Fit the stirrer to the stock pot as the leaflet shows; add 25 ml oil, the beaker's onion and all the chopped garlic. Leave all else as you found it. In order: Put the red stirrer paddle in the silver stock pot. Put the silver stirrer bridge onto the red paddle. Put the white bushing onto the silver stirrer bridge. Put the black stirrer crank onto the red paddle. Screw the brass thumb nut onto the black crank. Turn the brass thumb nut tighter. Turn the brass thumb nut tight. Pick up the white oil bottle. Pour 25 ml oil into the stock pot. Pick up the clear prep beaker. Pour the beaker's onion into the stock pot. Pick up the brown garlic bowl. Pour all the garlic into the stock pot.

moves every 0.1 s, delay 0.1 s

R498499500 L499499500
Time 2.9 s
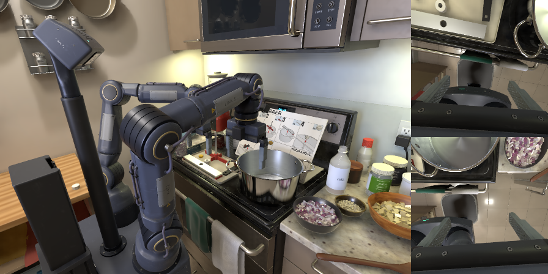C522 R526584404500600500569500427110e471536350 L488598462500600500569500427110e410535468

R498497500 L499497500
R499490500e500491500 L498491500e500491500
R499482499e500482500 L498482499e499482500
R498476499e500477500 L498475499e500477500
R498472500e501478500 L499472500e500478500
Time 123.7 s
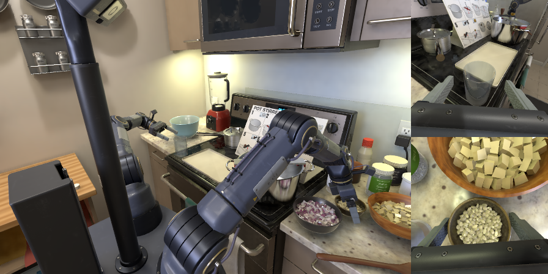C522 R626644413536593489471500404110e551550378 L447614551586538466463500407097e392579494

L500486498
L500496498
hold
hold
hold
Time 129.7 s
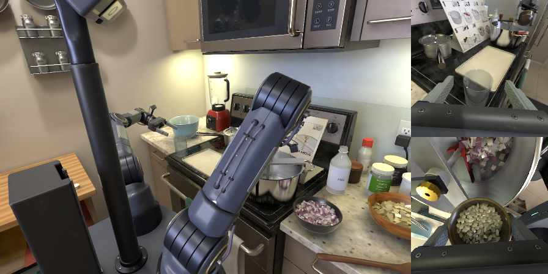C522 R537604444451579536468522408097e535526358 L447609550586537466463500407097e392575493

R503498497509500516500
R503498497509500516500
R503497497509500515500
R504496496509500515500
R504496496509500515500
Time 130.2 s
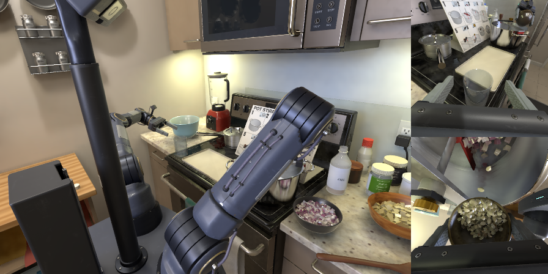C522 R539603444431556546461525411097e545533355 L447609551586537466463500407097e392576493

R504496496509500516500
R505495496508500516500
R505494495509500516500
R505491495509500515500
R505488495509500516500
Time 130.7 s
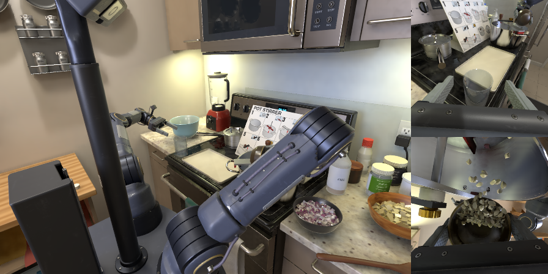C522 R541601442419526552454525415097e555543354 L447609551586537466463500407097e392576493

R506486495509500515500
R506486495509500515500
R505488495508500513500
R504490496506499511500
R502494497503500506500
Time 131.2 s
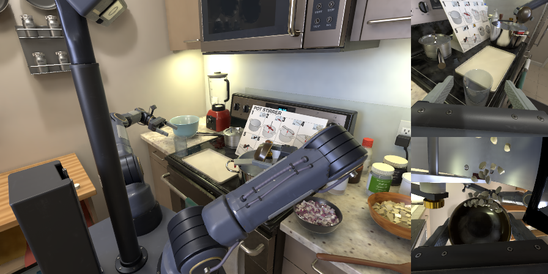C522 R545594441416497554447524419097e562552352 L447609550586537466463500407097e392576493

R500498498501500502500
hold
R500499499
hold
hold
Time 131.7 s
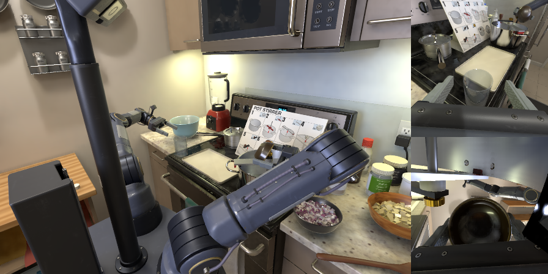C522 R545593440416493553446523419097e563554352 L447609550586537466463500407097e392576493

hold
hold
hold
R497505500496500493500
R493512502492500485500
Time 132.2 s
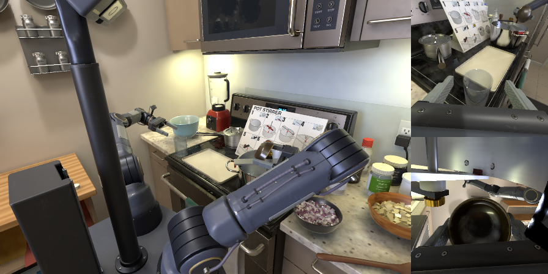C522 R545594440416494553447523419097e563554352 L447609550586537466463500407097e392576493

R490517504488500477500
R489519504485500473500
R490515504483500471500
R491509504483500470500
R492505502484500470500
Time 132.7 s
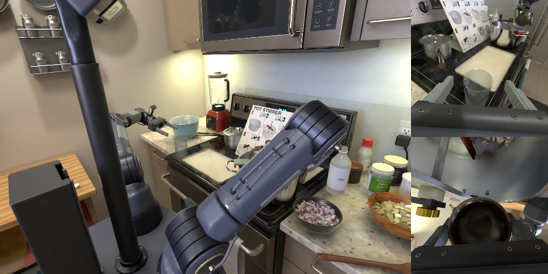C522 R540602443424544549458525413097e552540354 L447609550586537466463500407097e392576493

R493503502484500470500
R494500501483500470500
R496497501483500470500
R498495500484500470500
R500493498484500471500
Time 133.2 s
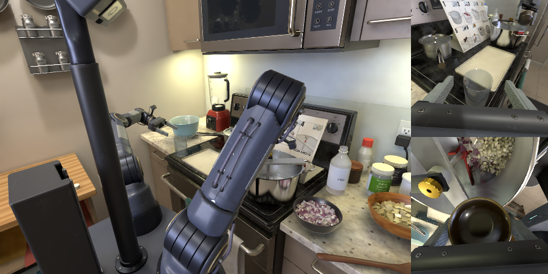C522 R537603445462588529472519406097e533524359 L447609551586537466463500407097e392576493

R506491496485501473500
R514490493486501476500
R529488487490501483500
R542487481494501489500
R549493477495501493500
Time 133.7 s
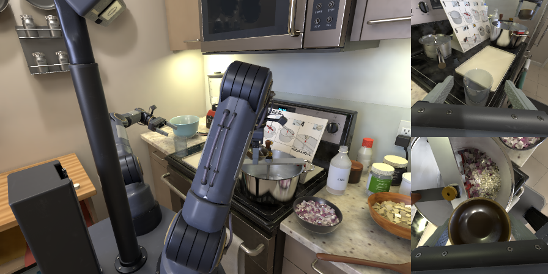C522 R546598442503600509476510403097e519519364 L447609551586537466463500407097e392575493

R551500477495502493500
R550508478496502493500
R550512478496502493500
R550513478496501493500
R549514479496501493500
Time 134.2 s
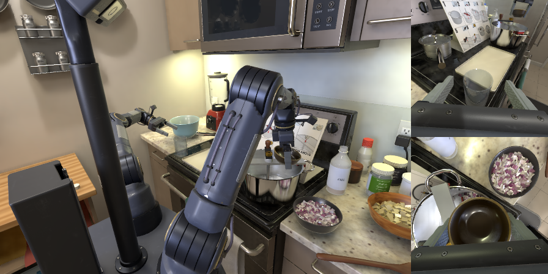C522 R573601432516599501474505403097e524522365 L447609551586537466463500407097e392575493

R548516479496502493500
R546519479496502493500
R545524480496501493500
R543528481497501493500
R540532482497501494500
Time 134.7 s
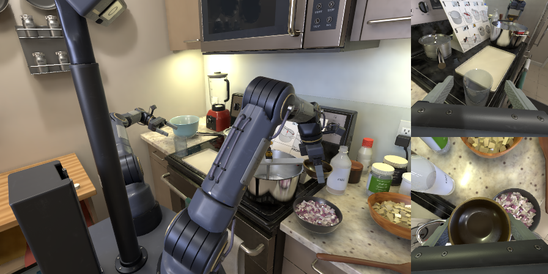C522 R598612423528596494473502404097e532528370 L447609550586537466463500407097e392575493

R538533483497501494500
R537535484498501495500
R536535484498501496500
R532535486
R526535489
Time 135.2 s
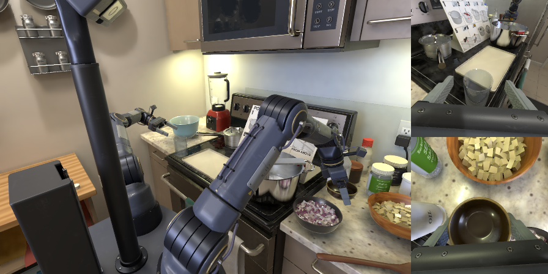C522 R619630415536593489471500404097e543539376 L447609551586537466463500407097e392575493

R515532492
R505526496
R500516498e506509501
R500507499
R499502499
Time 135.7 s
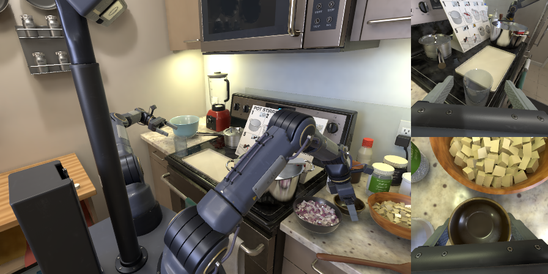C522 R625644413536592489471500404097e550549379 L447609551586537466463500407097e392576493

hold
hold
hold
R500500499500500500513
hold
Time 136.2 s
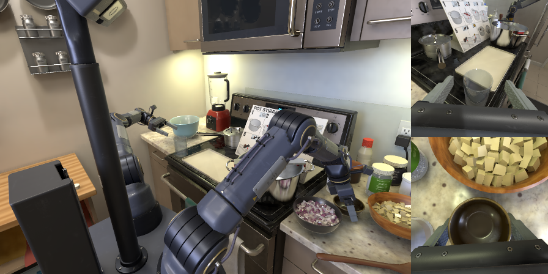C522 R625644413536593489471500404097e550549378 L447609551586537466463500407097e392576493

hold
hold
hold
R500499498
R499494498
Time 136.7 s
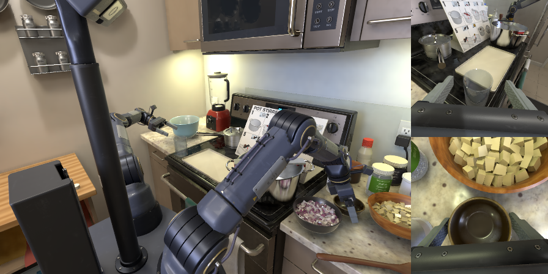C522 R625644413536593489471500404110e550550379 L447609551586537466463500407097e392576493

R497485499
R495474501
R494464501
R495458501
R497454499
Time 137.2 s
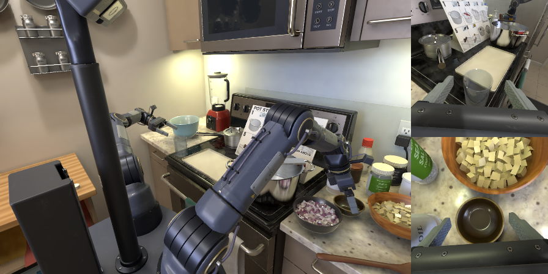C522 R623632414536592489471500404110e547544376 L447609551586537466463500407097e392576493

R499457499
R499464499
R500476499
R500488499
R500497498
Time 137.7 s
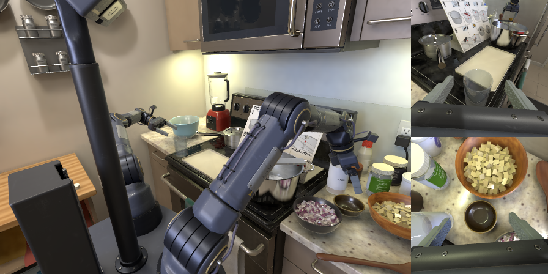C522 R622614414536593489471500404110e543537373 L447609550586537466463500407097e392576493

hold
hold
hold
hold
hold
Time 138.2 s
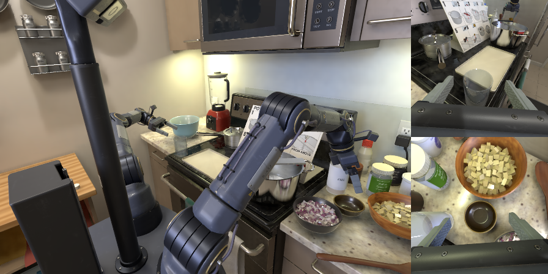C522 R622614414536593489471500404110e543537373 L447609551586537466463500407097e392576493

hold
hold
hold
hold
hold
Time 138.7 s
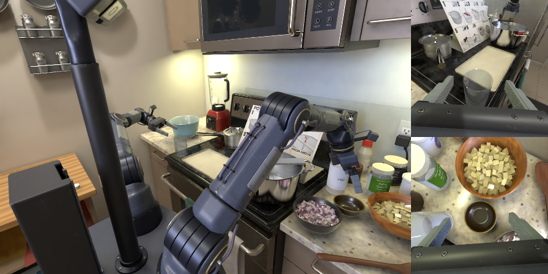C522 R622614414536592489471500404110e543537373 L447609550586537466463500407097e392576493

hold
hold
hold
hold
hold
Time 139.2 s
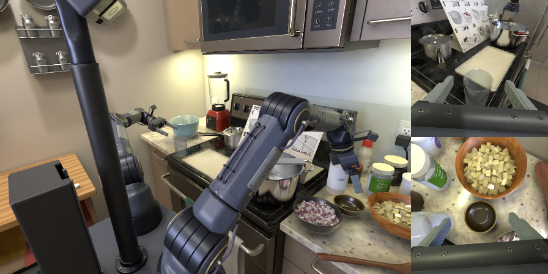C522 R622614414536593489471500404110e543537373 L447609550586537466463500407097e392576493

hold
hold
hold
hold
hold
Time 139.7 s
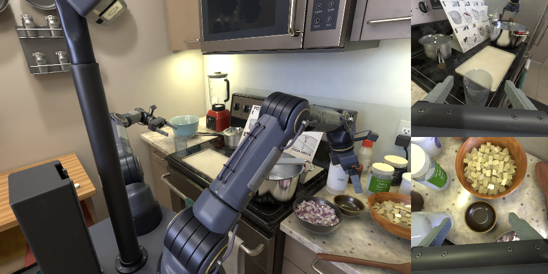C522 R622614414536592489471500404110e543537373 L447609550586537466463500407097e392576493

done
